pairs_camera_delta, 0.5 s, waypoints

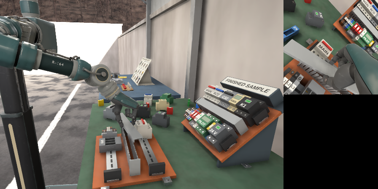R -57 112 673, -1 96 27, 92 -10 38, 16, tips 15 25 124, 15 68 125, 6 45 62, -10 43 56, -22 42 51. Base. Camera 390, 0 -96 -27

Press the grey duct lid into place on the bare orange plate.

position x=+10 y=+25 z=-51 rotation rx=-0.7 ry=+10.3 rz=+2.9 grip=-15 thumb thumb_x=+1 thumb_y=+16 thumb_z=-4 index index_x=+3 index_y=-17 index_z=-5 middle middle_x=+0 middle_y=+0 middle_z=+0 ring ring_x=+0 ring_y=+0 ring_z=+0 little little_x=+0 little_y=+0 little_z=+0 | base forward=+0 left=+0 turn_left=+0.0
